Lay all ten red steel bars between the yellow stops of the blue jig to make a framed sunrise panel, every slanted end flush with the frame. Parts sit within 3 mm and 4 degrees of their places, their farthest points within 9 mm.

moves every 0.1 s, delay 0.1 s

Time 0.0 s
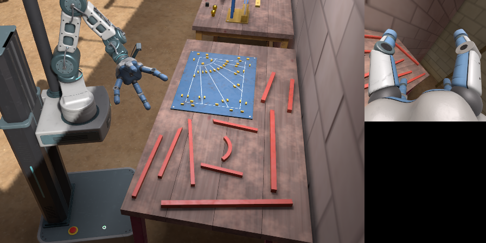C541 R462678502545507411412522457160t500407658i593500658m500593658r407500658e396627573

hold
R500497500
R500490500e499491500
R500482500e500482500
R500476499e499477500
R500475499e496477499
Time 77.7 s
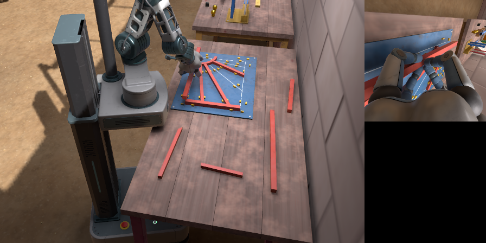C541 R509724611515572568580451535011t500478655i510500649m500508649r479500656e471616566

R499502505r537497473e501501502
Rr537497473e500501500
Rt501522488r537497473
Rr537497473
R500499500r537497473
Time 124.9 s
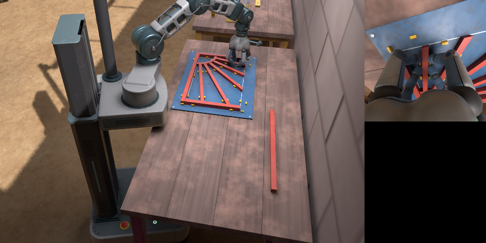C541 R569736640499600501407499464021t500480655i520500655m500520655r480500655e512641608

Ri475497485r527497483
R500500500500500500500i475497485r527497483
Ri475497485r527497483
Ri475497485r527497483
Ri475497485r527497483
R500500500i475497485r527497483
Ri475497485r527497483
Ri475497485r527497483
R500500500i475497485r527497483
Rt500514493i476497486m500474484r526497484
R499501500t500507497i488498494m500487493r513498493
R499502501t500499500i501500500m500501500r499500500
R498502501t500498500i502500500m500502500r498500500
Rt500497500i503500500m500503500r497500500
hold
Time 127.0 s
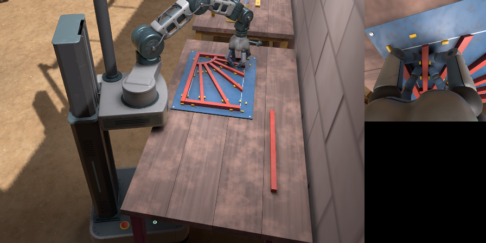C541 R568737640498600501407499463029t500476655i524500655m500524656r476500656e512641608

R500496500
R500490500
R501484499
R501480494500502500500t500499501i502500501m500502501r499500501
R502479485500504500500t500496501i504500501m500505501r496500501
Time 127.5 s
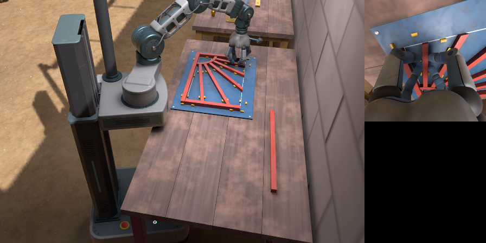C541 R568731640498600501407499464030t500475656i524500655m500524656r476500656e511638607

R504481473500507500500t500491502i509500502m500510502r491500502
R505486462500510500500i509500502m500509501r491500501
R507490452499513500500t500494501
R508491446499514500500e496488476
R508491444500514500500e498491475
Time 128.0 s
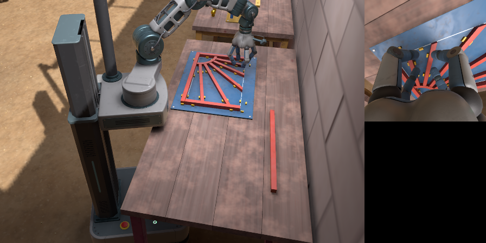C541 R571724622499600500402499480048t500466657i533500657m500533657r467500657e509632599

R507492444500515500500m500501500e498491475
R507494443499515500500e501491476
R508495443499515500500e503495477
R508496443500515500500
R508497443500515500500
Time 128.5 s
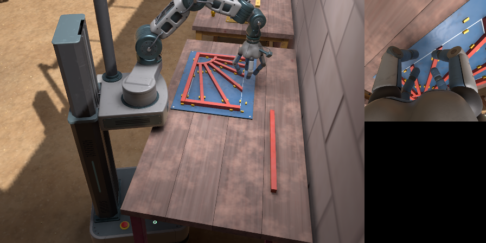C541 R575720590500600501400500509050t500466657i534500658m500534657r466500657e509627584

R508498443499515501500
R508499443499515501500
R508499443499515500500
R508500443500515499500
R508501443500515500500e511505474
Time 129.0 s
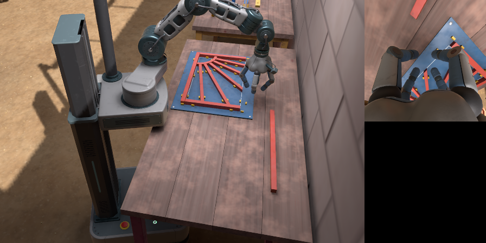C541 R579720560500600501407499536050t500466657i534500658m500534657r466500657e514626570

R508503443500515500500e511509474
R508504443499515500500e513509474
R507504443499515500500
R508505443500514500500
R508506443500514500500
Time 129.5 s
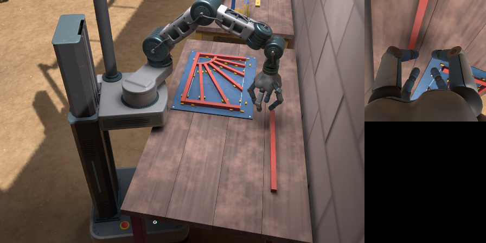C541 R583721530499600501420499560050t500466657i534500658m500534657r466500657e522630556

R508508443499515500500
R508508444499515499500
R507509448499514499500
R506510454500512499500e513517471
R505511464500509500500
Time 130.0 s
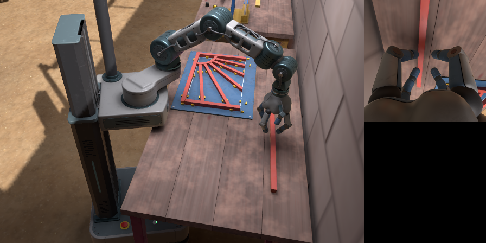C541 R587725505500600500436500577050t500466657i534500658m500534657r466500657e529635542

R503510475499506500500
R502507486499504500500
hold
hold
R500500501500500499500
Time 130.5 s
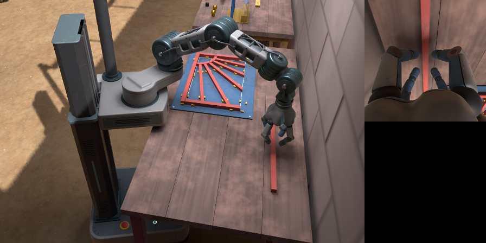C541 R588729495499600500442500582050t500466657i534500658m500534657r466500657e533640534

R500500500
hold
R500501500
R500507500
R500513500
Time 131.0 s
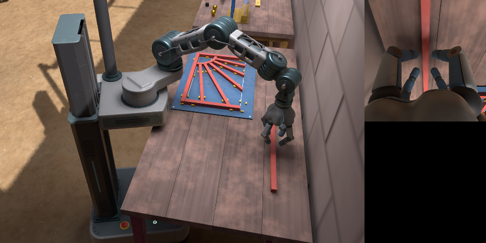C541 R588729495500600500442500582050t500466657i534500658m500534657r466500657e532640534

R500516500
R499516500t500501500i498500500m500499500r501500500
R500512500t500504498i493500498m500493498r506500498
R500508500t500506500i494500500m500494500r505500500
R500505500t500511500i489500500m500489500r511500500
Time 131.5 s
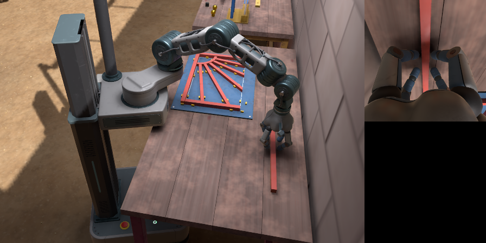C541 R588737495500600500442500582042t500469656i529500657m500530657r470500656e534643533

Rt500510501m500491501r509500501
Rt500504498i491500497m500491497r508500497
Rt500511493i478500488m500479488r519500489
Rt500514490i473500483m500474483r524500485
R500500500i475500485m500476486
